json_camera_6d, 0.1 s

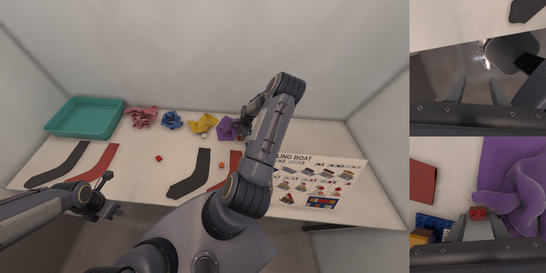R 234 -2 952, 0 57 82, -29 -78 55, 44. L -341 277 550, 0 58 82, 94 28 -20, 44. Base. Head -33 55. Camera 811, 0 -58 -82
{"right": {"position": [0.234, -0.002, 0.952], "rotation": [-0.958, 0.235, -0.165, -0.288, -0.785, 0.549], "gripper": 0.044}, "left": {"position": [-0.341, 0.277, 0.550], "rotation": [0.346, -0.765, 0.543, 0.938, 0.283, -0.199], "gripper": 0.044}, "base": [0.000, 0.000, 0.000], "head": [-0.568, 0.954]}

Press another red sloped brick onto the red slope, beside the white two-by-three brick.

{"right": {"position": [0.234, 0.005, 0.965], "rotation": [-0.958, 0.236, -0.165, -0.288, -0.786, 0.547], "gripper": 0.044}, "left": {"position": [-0.341, 0.277, 0.550], "rotation": [0.346, -0.765, 0.543, 0.938, 0.283, -0.199], "gripper": 0.044}, "base": [0.000, 0.000, 0.000], "head": [-0.567, 0.954]}
